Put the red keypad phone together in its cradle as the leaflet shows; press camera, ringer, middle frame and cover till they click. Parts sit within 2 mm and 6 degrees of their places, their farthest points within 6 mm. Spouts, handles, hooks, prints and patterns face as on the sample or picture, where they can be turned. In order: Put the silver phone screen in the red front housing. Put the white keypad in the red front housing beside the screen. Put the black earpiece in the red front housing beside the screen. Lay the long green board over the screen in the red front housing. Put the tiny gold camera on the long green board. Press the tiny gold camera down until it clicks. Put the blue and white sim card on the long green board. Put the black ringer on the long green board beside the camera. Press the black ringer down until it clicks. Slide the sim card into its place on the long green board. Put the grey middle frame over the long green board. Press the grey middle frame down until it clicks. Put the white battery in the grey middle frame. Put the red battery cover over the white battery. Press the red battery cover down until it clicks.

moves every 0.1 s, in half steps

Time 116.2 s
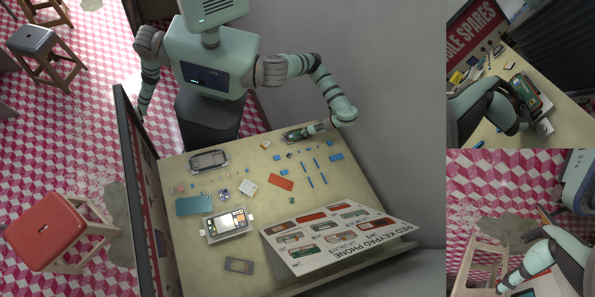C565 R369822415428527436547587483081t513490603i518589604m503590605e420722453 L613729379495599513595500531008t515476590i515448592m506463554e609680443

Lt500501500i500496500m500500502
Lm500500505
L499490497i499498500
L500482496t500497500i500503500m500501506
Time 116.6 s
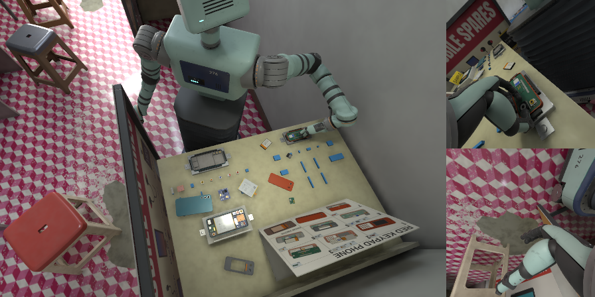C565 R369822415428527436547587483081t513490603i518589604m503590605e420722453 L613729379496599513595500531011t515477590i515445592m506463558e609680443

L502484492t500495500i500505500
L503490490i501505500
L501494494i501505500
Lt500498500i501505500
